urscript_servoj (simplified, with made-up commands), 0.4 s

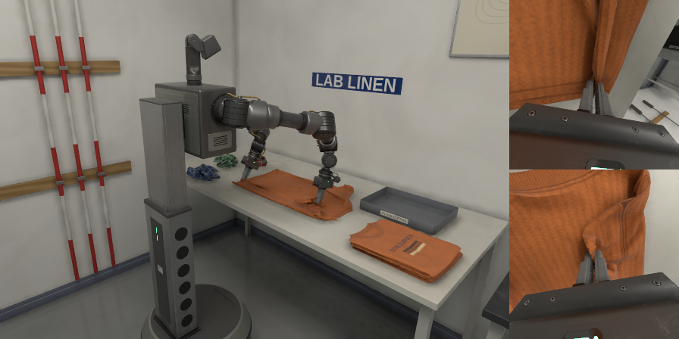R joints 81 27 -120 64 -68 17 39, 524 -331 36, -27 0 -96, -96 0 27, 5. L joints 79 4 -129 56 -70 37 -129, 470 169 31, -52 1 -85, -85 1 52, 6. Torso joints 825. Base. Camera -777 -1283 736, 64 70 -32, 74 -67 1
right: servoj([1.4104, 0.4663, -2.0966, 1.1185, -1.1782, 0.2942, 0.6854])
right: rq_move(242)
left: servoj([1.3788, 0.0740, -2.2438, 0.9799, -1.2270, 0.6455, -2.2524])
left: rq_move(241)
set_torso([0.825])
set_base([0.000, 0.000, 0.0000])

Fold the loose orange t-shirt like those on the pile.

right: servoj([1.4255, 0.5561, -2.0848, 1.3028, -1.0512, 0.1120, 0.7825])
right: rq_move(184)
left: servoj([1.4022, 0.1523, -2.1650, 1.1329, -1.1766, 0.4715, -2.1569])
left: rq_move(183)
